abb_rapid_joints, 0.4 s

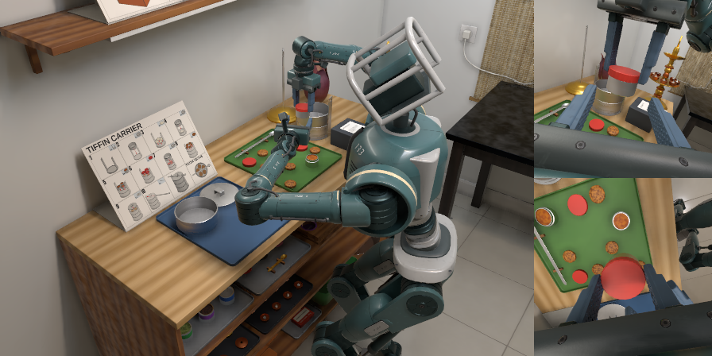R joints 122 69 -95 112 -69 109 161, 370 -321 271, -1 0 -100, -91 42 1, 53. L joints 82 9 -94 101 -50 -6 -48, 369 -251 249, 3 -100 1, -100 -3 1, 68. Torso joints 326. Base. Camera -1 1194 1050, 26 -78 -57, -95 -30 -3
T_ROB_R: MoveAbsJ [121.6,68.9,-94.8,112.0,-69.3,108.5,161.1], vmax, fine, tool0;
T_ROB_R: g_MoveTo 52.9;
T_ROB_L: MoveAbsJ [82.3,8.8,-93.9,100.9,-50.0,-5.8,-47.8], vmax, fine, tool0;
T_ROB_L: g_MoveTo 67.8;
Set_torso [326.2];
Set_base [0.0,0.0,0.0];

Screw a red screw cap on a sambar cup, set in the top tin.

T_ROB_R: MoveAbsJ [117.5,79.1,-95.3,106.1,-78.3,109.3,140.9], vmax, fine, tool0;
T_ROB_R: g_MoveTo 43.1;
T_ROB_L: MoveAbsJ [76.4,25.7,-87.9,113.4,-52.7,1.5,-49.5], vmax, fine, tool0;
Set_base [0.0,-0.1,0.0];
